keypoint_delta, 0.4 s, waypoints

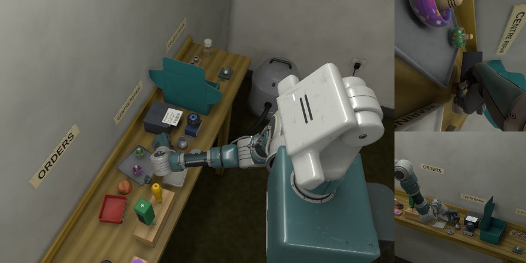R -114 1170 785, 47 73 50, -68 -7 73, 0, tips 17 35 106, 19 55 107, 6 44 64, -10 43 57, -22 41 52. Base. Camera 1185, 0 81 59, 100 0 0

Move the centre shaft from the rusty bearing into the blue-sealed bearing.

R489507491518478513517478513t502507497i501493497m500501499r499501499l500500500
